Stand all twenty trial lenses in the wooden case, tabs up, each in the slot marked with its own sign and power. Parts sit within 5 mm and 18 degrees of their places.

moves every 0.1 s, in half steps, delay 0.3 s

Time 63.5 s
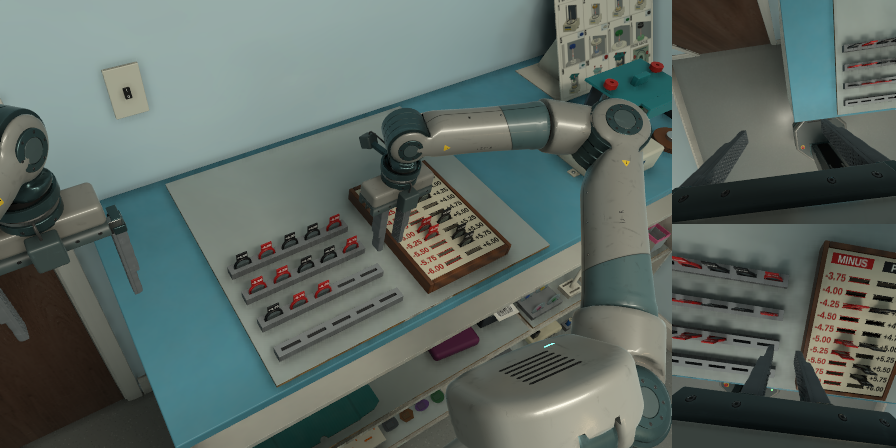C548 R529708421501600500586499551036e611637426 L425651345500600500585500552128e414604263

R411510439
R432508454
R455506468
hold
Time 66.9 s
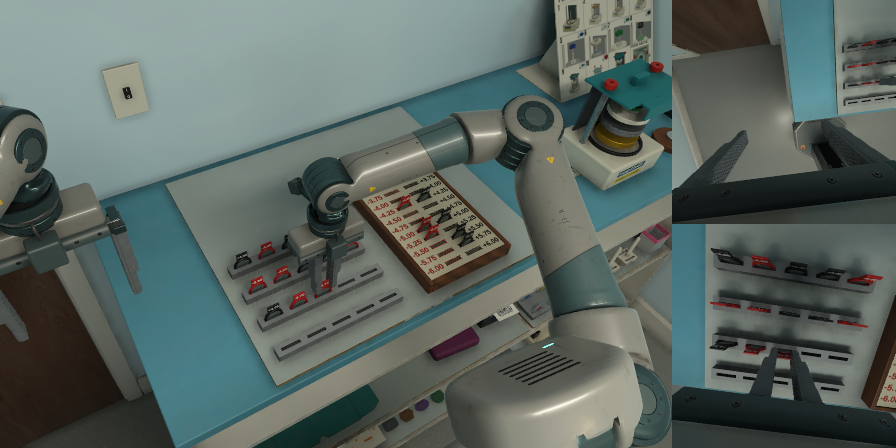C548 R503715404500600500586500551023e584637426 L424651345500600500585500552128e414604263

R580450572e591494504
R591460581e597500502
R594466584e598502500
R597472586
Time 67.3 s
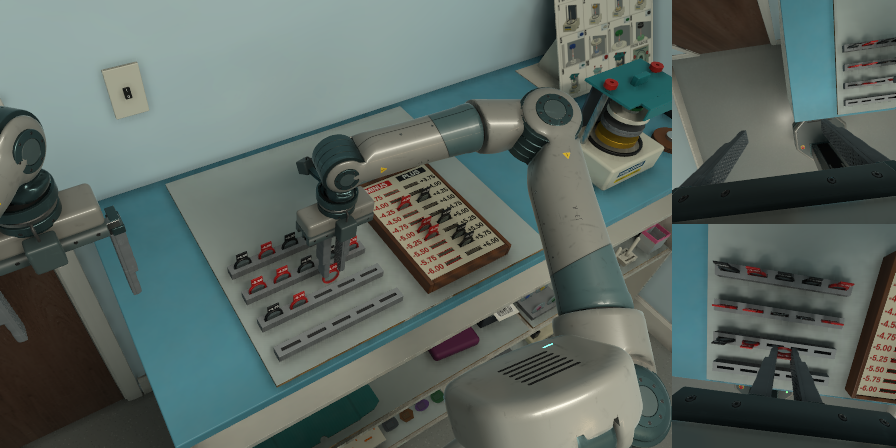C548 R511706411500600500586500551023e595634426 L424651345500600500585500552128e414604263

R597476588
R600480589
R600484589
R600488589e579518491
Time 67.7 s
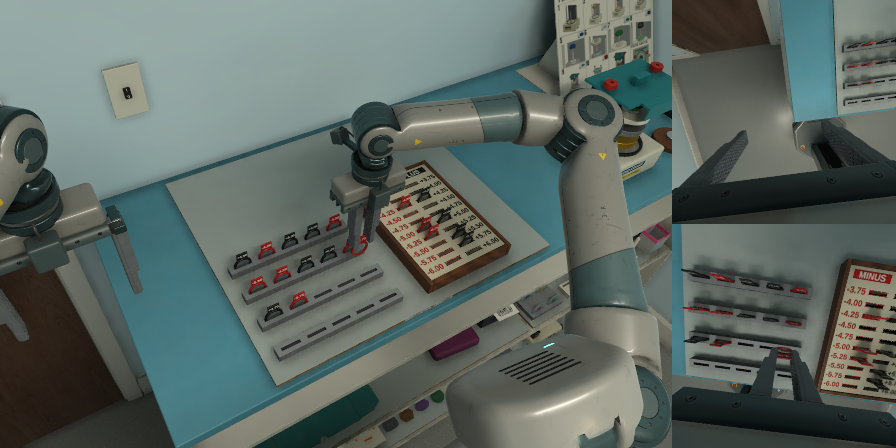C548 R524701423500600499586501551023e611635426 L425651345500600500585500552128e414604263

R597494586
R589498580
R580504570
R565508558
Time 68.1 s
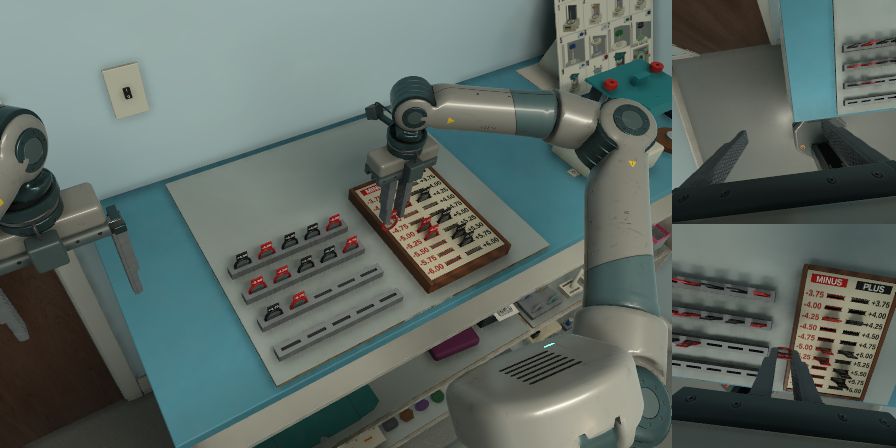C548 R540699438500600499586501551023e625638424 L425651345500600500585500552128e414604263

R548508542
R530506524
hold
hold
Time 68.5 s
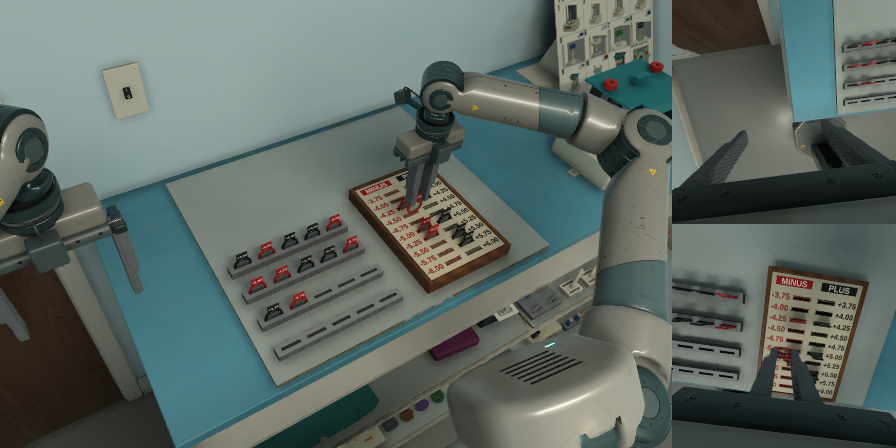C548 R552700449500600499586501551023e633642423 L425651345500600500585500552128e414604263

R502498499
hold
hold
hold
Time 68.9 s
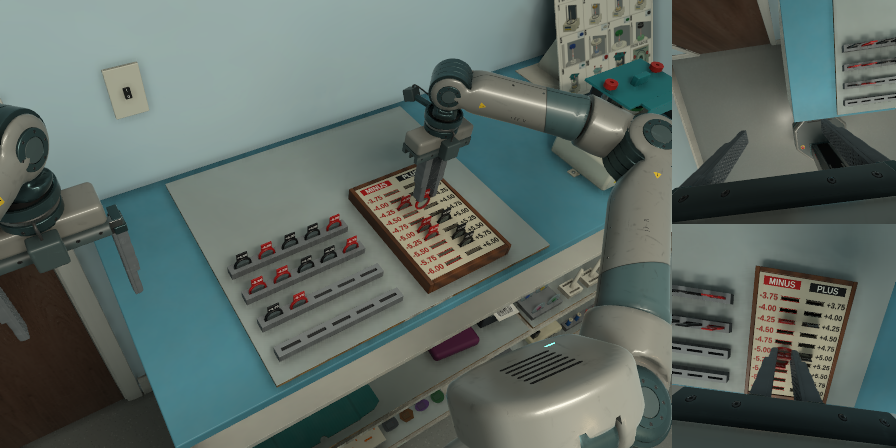C548 R555701451500600500586500551023e634643423 L425651345500600500585500552128e414604263

hold
R499498496
hold
R499498496
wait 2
R499520498
R499542498e499514504
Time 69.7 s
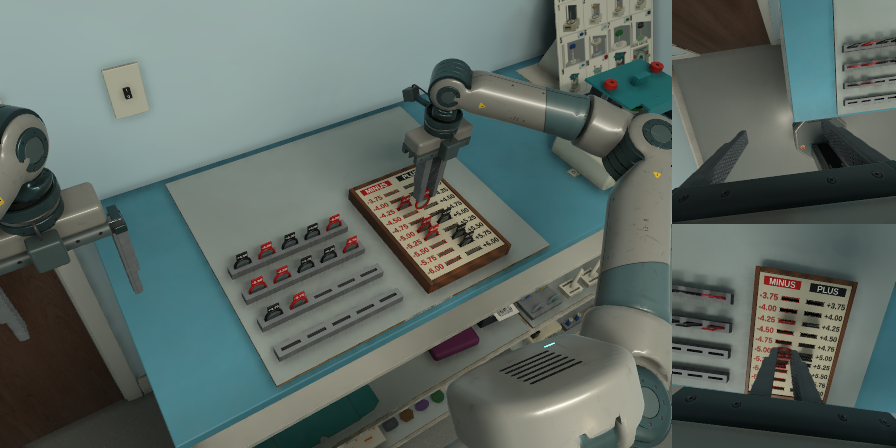C548 R554701451500600500586500551023e634643423 L425651345500600500585500552128e414604263

R501554498e501516504
R501552498e501516504
R501546498e502522506
R499542498e500522506
R499536498e499516504
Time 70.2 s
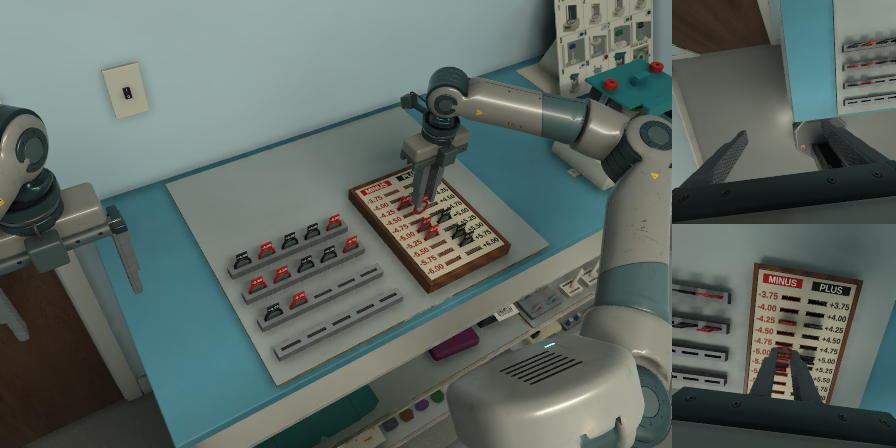C548 R554707451500600500586500551023e635645423 L425651345500600500585500552128e414604263

R501530498e499516504
R501518498e499510502
hold
hold
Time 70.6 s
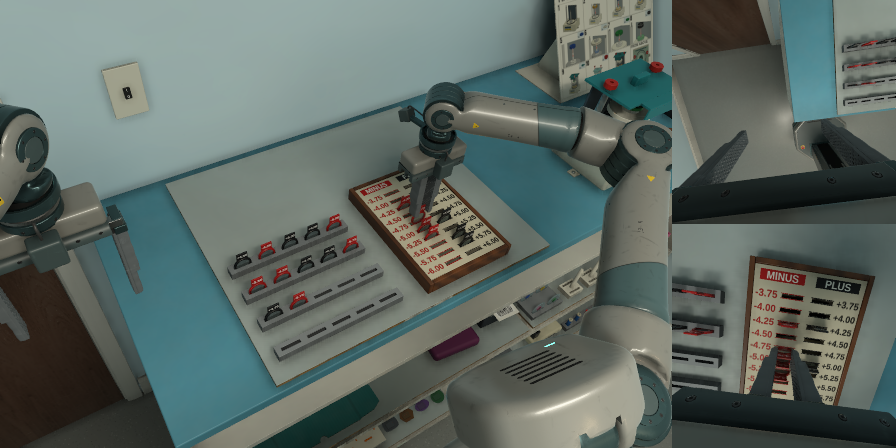C548 R554714451500600500586500551023e635648424 L425651345500600500585500552128e414604263

hold
hold
R499498498500500500513
hold
hold
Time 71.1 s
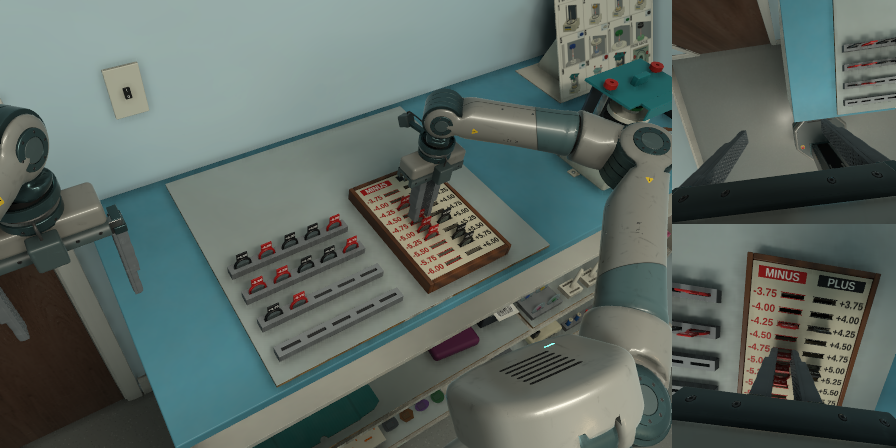C548 R554716451500600500586500551023e635648424 L425651345500600500585500552128e414604263

hold
R501486498
R502464499
R487450485
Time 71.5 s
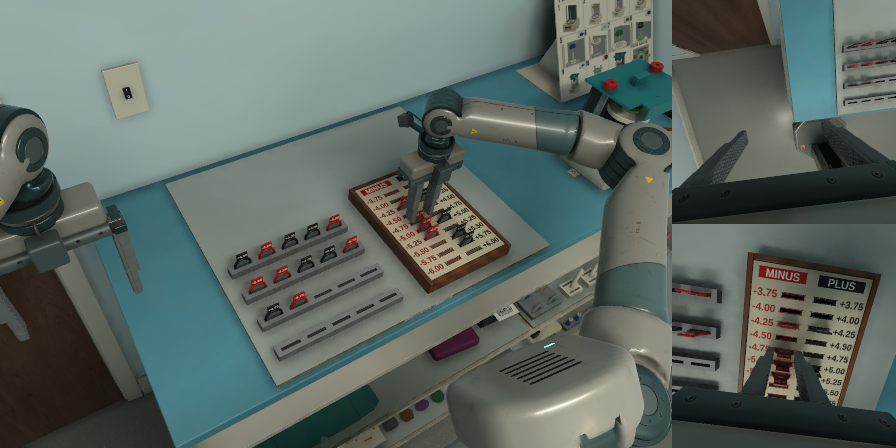C548 R554716451500600500586500551036e635648424 L425651345500600500585500552128e414604263

R460450464
R431462437
R408476417e424468512
R394488407e410466513
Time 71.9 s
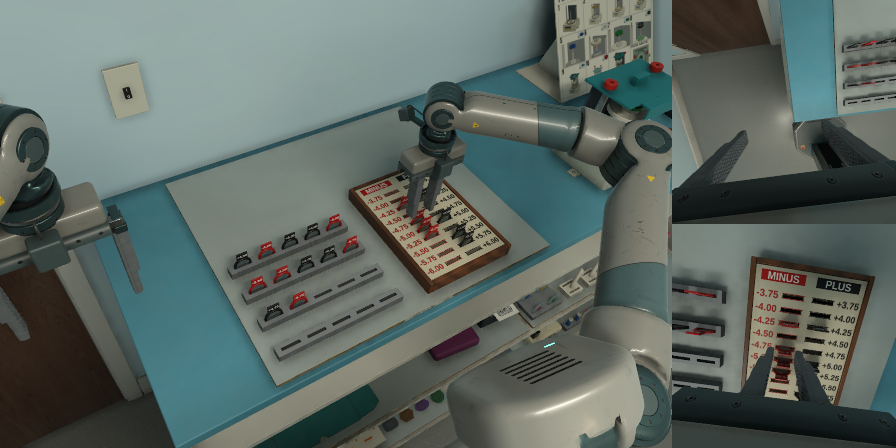C548 R552710449500600500586500551036e634646424 L425651345500600500585500552128e414604263

R388494400
R387498396
R387500396
R387502396e380478503
